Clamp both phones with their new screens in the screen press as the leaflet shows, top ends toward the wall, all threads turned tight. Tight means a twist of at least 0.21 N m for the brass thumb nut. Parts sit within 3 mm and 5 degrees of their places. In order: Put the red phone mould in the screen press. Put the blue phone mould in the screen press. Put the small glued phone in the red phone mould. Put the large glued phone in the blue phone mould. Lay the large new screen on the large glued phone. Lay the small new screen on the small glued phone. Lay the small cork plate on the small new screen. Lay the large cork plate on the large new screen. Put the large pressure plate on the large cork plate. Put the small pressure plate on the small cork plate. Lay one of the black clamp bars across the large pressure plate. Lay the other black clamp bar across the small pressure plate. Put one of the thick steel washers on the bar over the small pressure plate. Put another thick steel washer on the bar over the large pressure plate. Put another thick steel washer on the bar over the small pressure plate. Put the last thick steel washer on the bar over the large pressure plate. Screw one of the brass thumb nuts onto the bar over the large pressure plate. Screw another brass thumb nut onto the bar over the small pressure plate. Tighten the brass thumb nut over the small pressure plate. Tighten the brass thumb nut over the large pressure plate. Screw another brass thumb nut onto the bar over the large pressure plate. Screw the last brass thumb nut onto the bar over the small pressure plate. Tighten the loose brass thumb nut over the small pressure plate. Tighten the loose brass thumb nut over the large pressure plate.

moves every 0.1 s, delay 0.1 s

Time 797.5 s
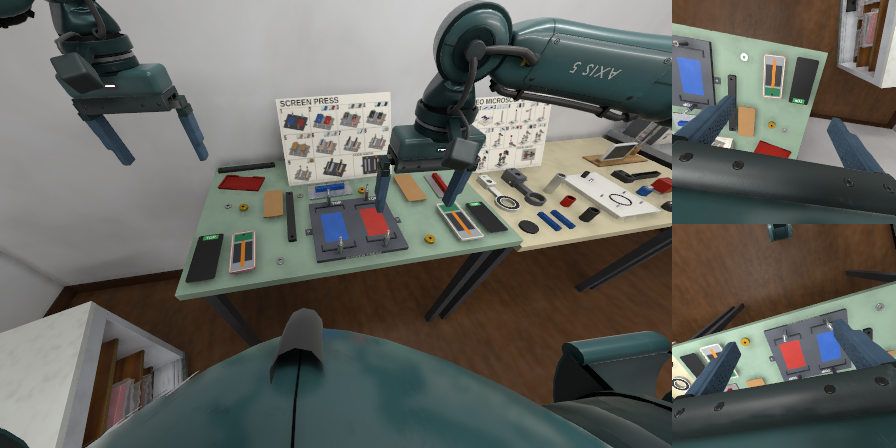C547 R530565322499600501401500489110e601521299 L425551335500600501401500488110e384509273 E493547

hold
B503498499
B511494497
B521489493
B532483489
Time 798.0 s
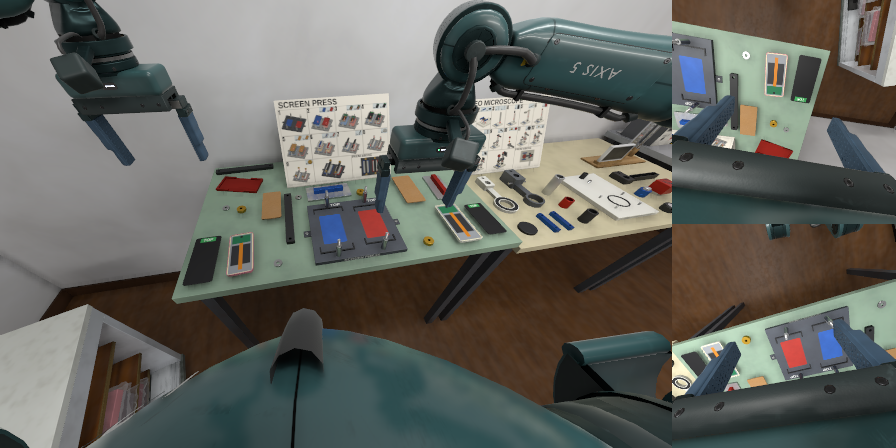C546 R530565322500600501401500489110e601521299 L425551335500600501401500488110e383509272 E493547

B541478486
B548474485
B553471483
B556469482
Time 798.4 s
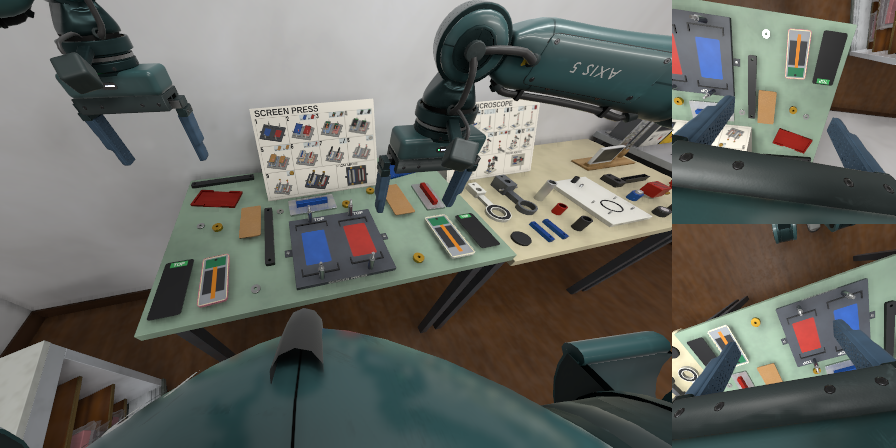C547 R530565322500600501401500489110e600521297 L425551335500600501401500488110e382509270 E493547

B556469482
B556469482
B552471483
B546475485
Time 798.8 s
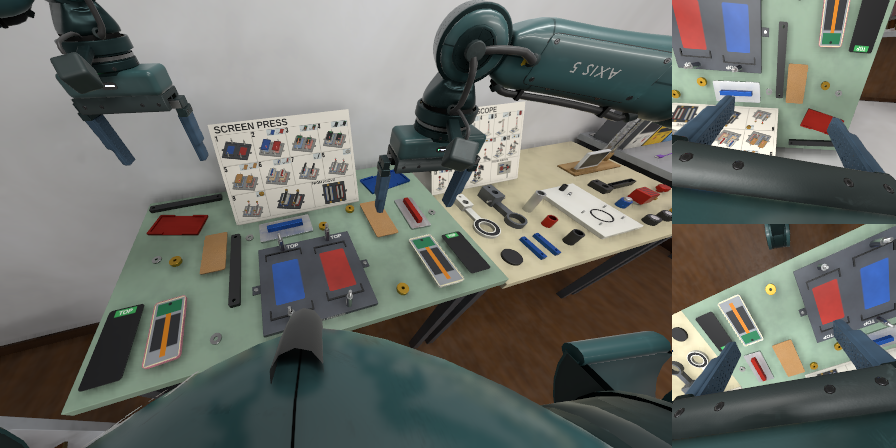C547 R530565322499600500401499489110e599521297 L425551335500600500401500488110e382509269 E493547

B538479487
B530484490
B520489493
B510495496
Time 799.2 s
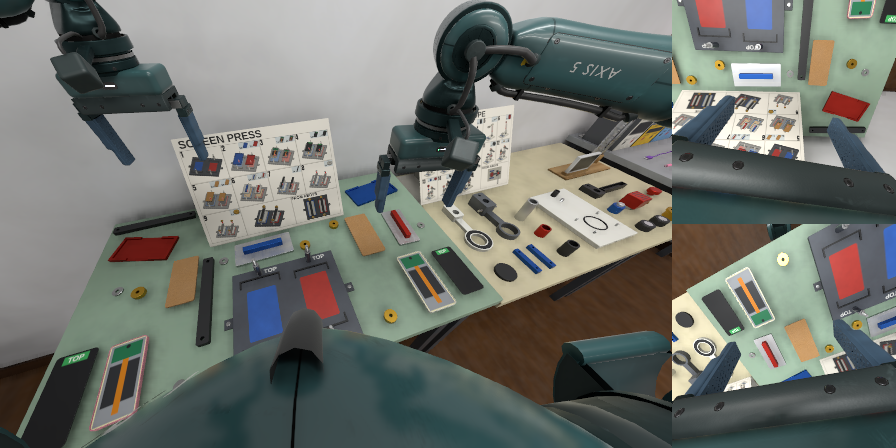C547 R530565321499600500401499489110e600521298 L425551335500600500401500488110e383509271 E493547

hold
hold
hold
hold
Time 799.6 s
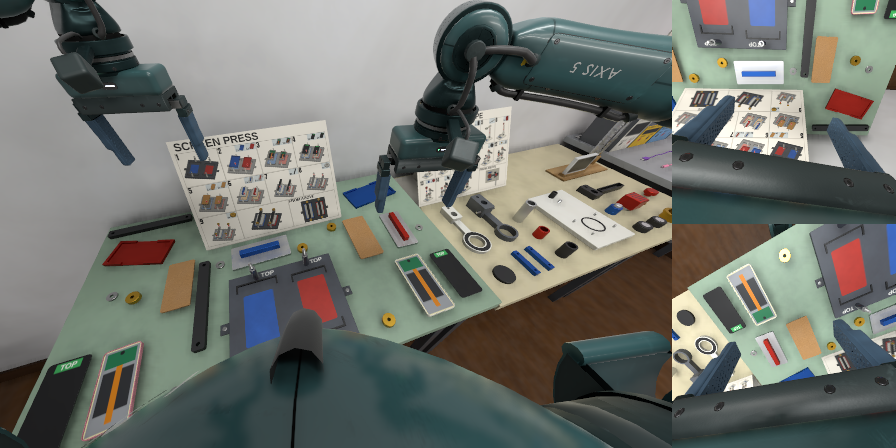C547 R530565322499600501401500489110e601521300 L425551335500600501401500488110e384509274 E493547

hold
E508504
E522510
E531515
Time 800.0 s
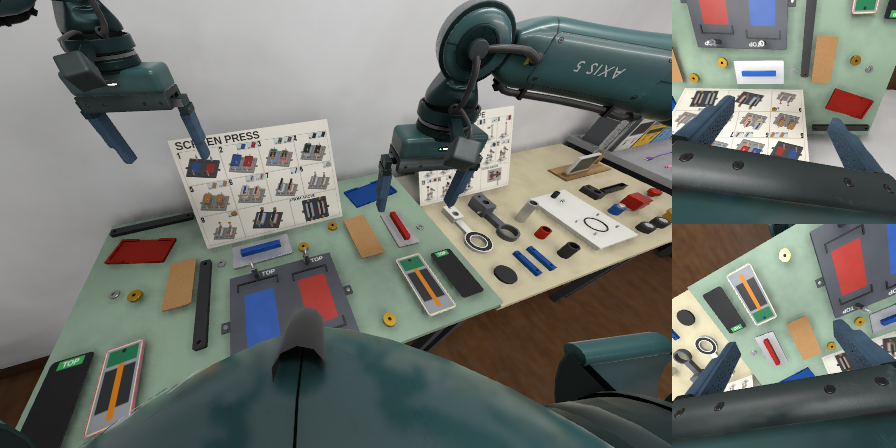C547 R531565321499600501400500490110e602521298 L427551336500600501401500490110e384509275 E494547

E526513
hold
hold
hold
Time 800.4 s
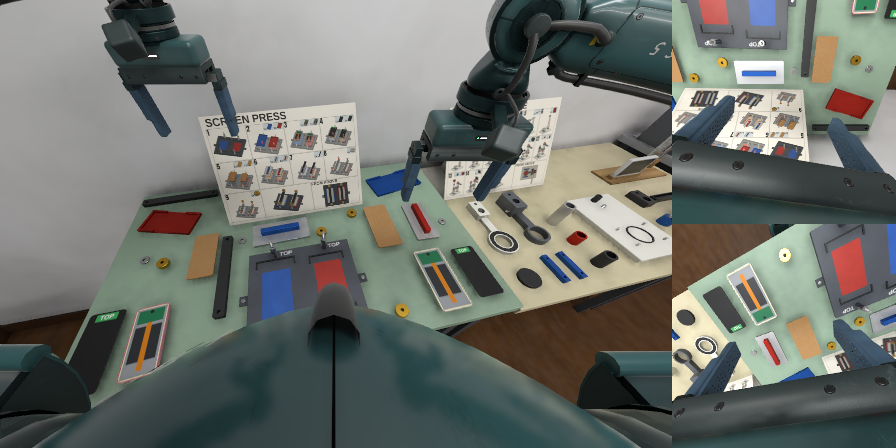C550 R541564318500600501400500500110e609520287 L438550343500600501400500500110e390508287 E500550

hold
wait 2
L494507502500496500479
L486516504500491500500
L478526506500485500500
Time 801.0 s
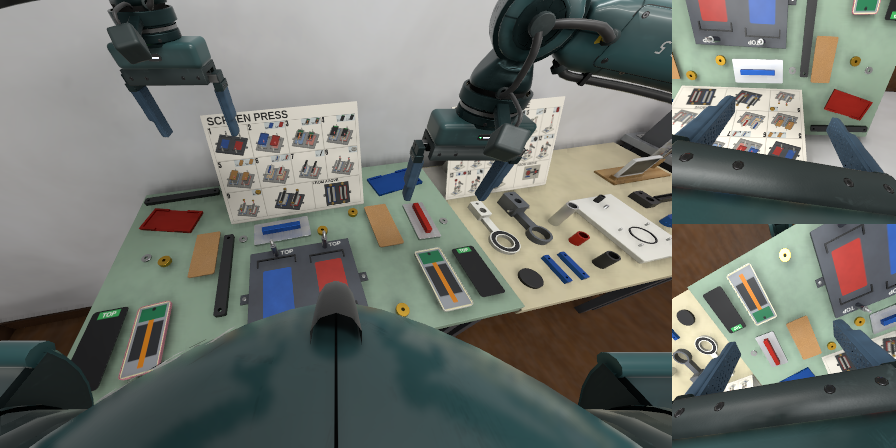C550 R541564318499600501400499501110e609520287 L436553345500600501400500494100e388509287 E500550

L471533508500480500500
L468537509500478500500
L467538510500477500500
L467539510500477500500
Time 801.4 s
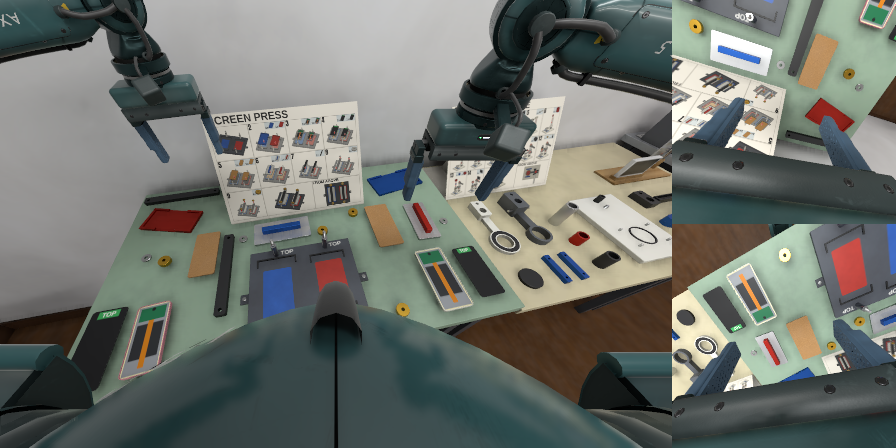C550 R541564318499600501400499501110e609520287 L424566348500600500405500467089e384515285 E500550

L466538510500477500500e492513496
L467538510500477501500
L467538510500477501500
L467539510500478500500
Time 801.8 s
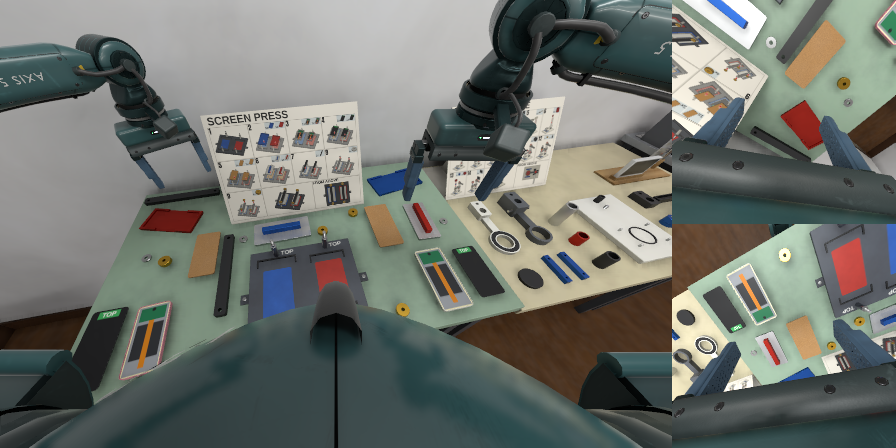C550 R541564318499600501400499501110e609520287 L410583352500600500422500437089e381521284 E500550

L467538510501478500500
L467537510501477500500
L467537510500477500500
L467538510500477501500
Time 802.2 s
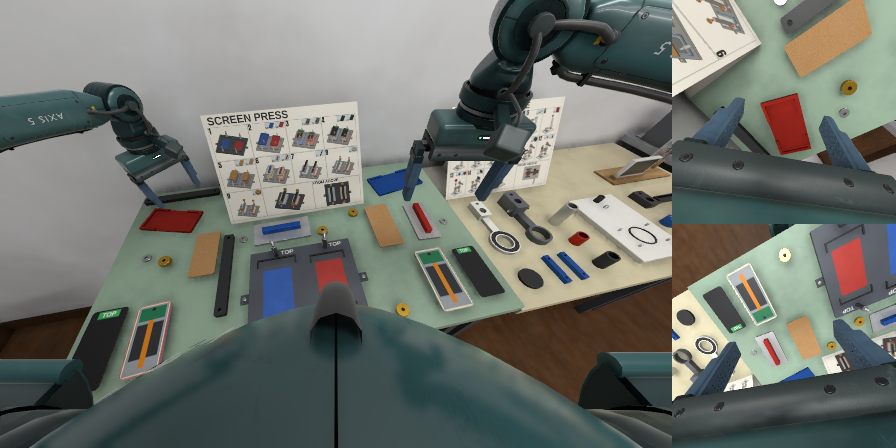C550 R541564318499600501400499501110e609520287 L395600357500600500448500414089e380529285 E500550

L467538510501478501500
L468537510501479500500
L470536510500480500500
L479530508500485501500
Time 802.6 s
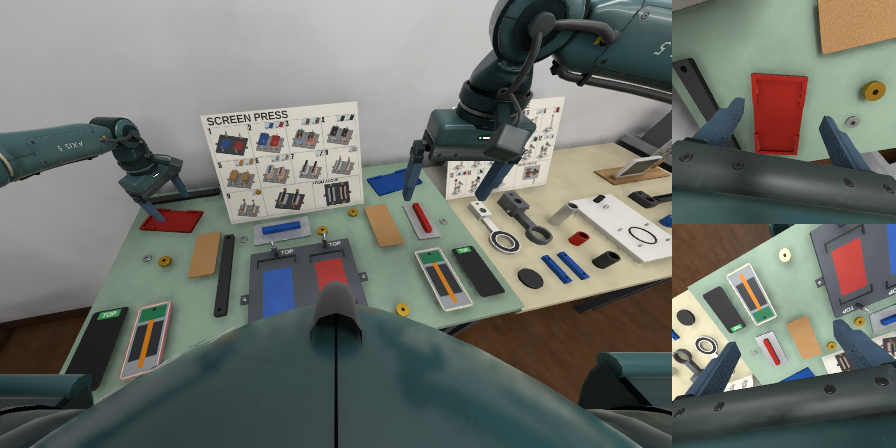C550 R541564318500600501400500501110e609520287 L381616361501600500479500402089e383538289 E500550

L487521505501490501500
L494510502
L498503500
L500500500500500500500
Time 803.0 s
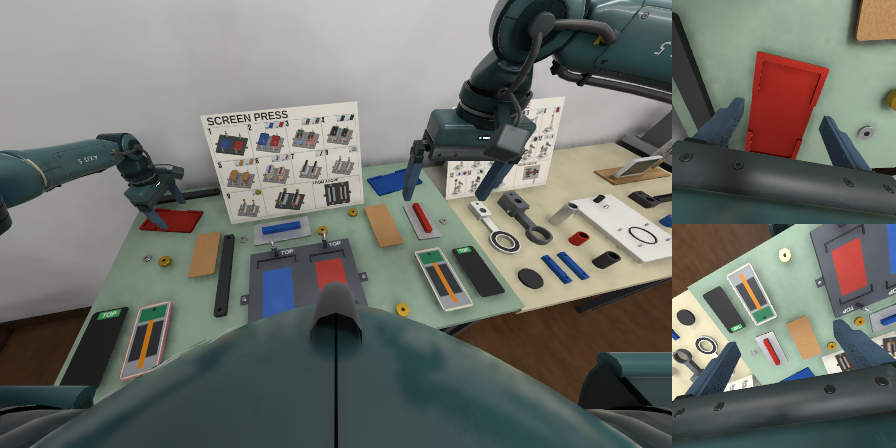C550 R541564318500600501400500501110e609520287 L376624363500600500492500400089e387545293 E500550

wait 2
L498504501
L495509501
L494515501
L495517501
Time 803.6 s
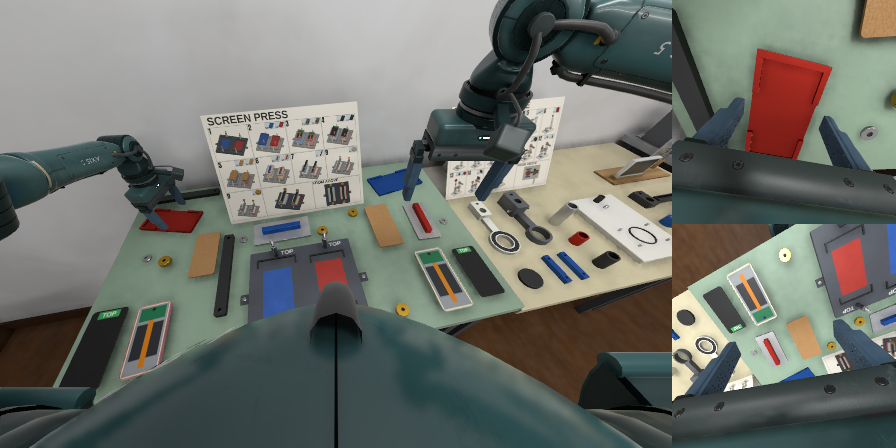C550 R541564318500600501400500501110e609520287 L375626363500600500492500400089e388546293 E500550

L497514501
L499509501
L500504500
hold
